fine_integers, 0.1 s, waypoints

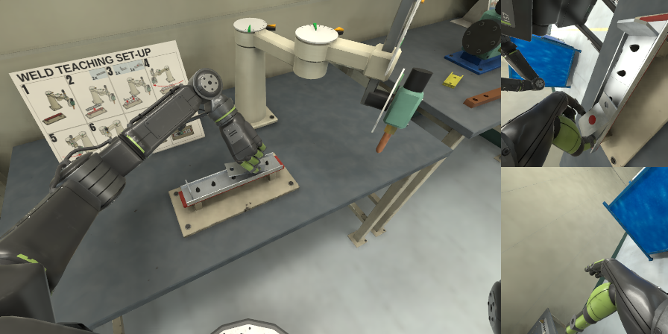R 378 -462 448, 81 -58 -8, -57 -81 11, 96, tips 15 -12 123, 21 106 124, 4 106 125, -13 107 122, -28 104 102. L 521 76 99, 33 -43 -84, 88 46 11, 23, tips 15 -20 124, 17 -70 125, 6 -46 62, -10 -43 56, -22 -42 51. Base. Head 10 50. Camera 97 13 584, 63 11 -77, 17 -98 0
37831,-46173,44773,19456,-5127,17290,9600,1493,-1204,12306,2112,10564,12424,394,10632,12533,-1255,10668,12163,-2814,10436,10223,52122,7579,9881,13787,21997,-2628,2262,1534,-2039,12445,1656,-7047,12498,604,-4554,6225,-1002,-4320,5566,-2175,-4165,5095,0,0,0,1745,8717

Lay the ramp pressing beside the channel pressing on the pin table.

37916,-46219,44726,19452,-5126,17294,9600,1492,-1200,12307,2113,10562,12425,393,10631,12533,-1256,10666,12164,-2815,10434,10224,51925,7530,9090,13871,22031,-2631,784,1834,-5539,11245,1956,-4047,11398,607,-4458,6309,-1018,-4350,5545,-2135,-4163,5094,11,-27,-1,1724,8708
